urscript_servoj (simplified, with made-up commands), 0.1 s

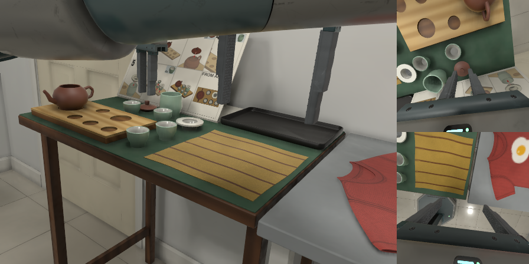R joints 104 70 -81 135 -71 102 -112, 396 -341 160, 0 0 -100, 0 -100 0, 128. L joints 90 31 -86 89 90 -94 -130, 662 159 62, 0 0 -100, 15 99 0, 34. Torso joints 578. Base. Camera -40 -533 271, 77 54 -32, 59 -81 6
right: servoj([1.8228, 1.2249, -1.4207, 2.3630, -1.2311, 1.7751, -1.9614])
right: rq_move(0)
left: servoj([1.5760, 0.5344, -1.4964, 1.5589, 1.5707, -1.6441, -2.2673])
left: rq_move(188)
set_torso([0.578])
set_base([0.000, 0.000, 0.0000])

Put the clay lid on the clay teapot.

left: servoj([1.5634, 0.5359, -1.5005, 1.5639, 1.5604, -1.6336, -2.2644])
set_base([0.000, 0.000, 0.0001])
